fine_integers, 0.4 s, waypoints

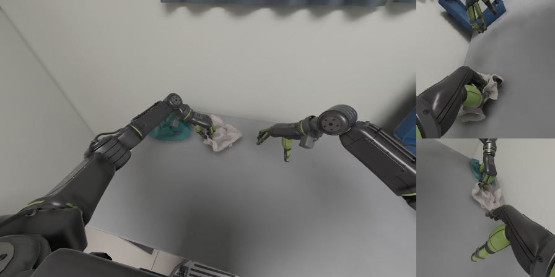R 514 -136 907, 0 1 -100, 57 82 1, 96, tips 15 -12 123, 20 102 125, 4 106 125, -13 107 122, -28 105 102. L 600 136 831, 3 -17 -98, -19 97 -17, 0, tips 14 -44 122, 19 -58 125, 4 -55 124, -12 -53 122, -28 -54 109. Base. Head 13 45. Camera 103 17 1338, 69 15 -71, 22 -98 0
51372,-13578,90709,-9427,-29927,-140,9600,1468,-1201,12304,2046,10249,12523,395,10578,12498,-1279,10691,12166,-2813,10453,10212,60013,13582,83135,-3032,30976,-2694,0,1450,-4406,12164,1949,-5825,12510,357,-5532,12350,-1212,-5268,12214,-2783,-5447,10948,0,0,0,2183,7877

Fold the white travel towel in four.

51401,-13582,90680,-9429,-29924,-132,9600,1474,-1204,12320,2070,10603,12384,392,10599,12495,-1283,10712,12161,-2805,10480,10215,59099,13541,88592,-3794,30851,-3202,0,1855,-6593,11064,1957,-4122,11812,410,-5037,12155,-1204,-5221,12198,-2773,-5501,10948,-1,-4,-1,2155,7884
